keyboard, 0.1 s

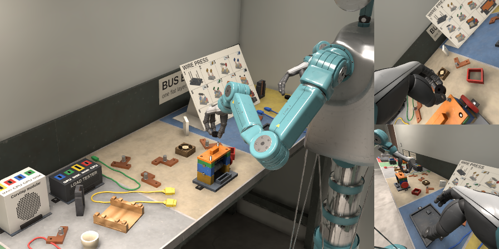R 451 810 1954, -9 82 -57, -99 0 15, 72, tips 15 3 124, 24 90 126, 7 90 125. L 115 847 1657, 0 100 0, 66 0 -75, 21, tips 14 -28 125, 24 -64 126, 6 -64 125. Base. Camera 1002, 1 44 90, 100 -1 0

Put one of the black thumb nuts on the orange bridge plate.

L> d2 f2 s4 x15
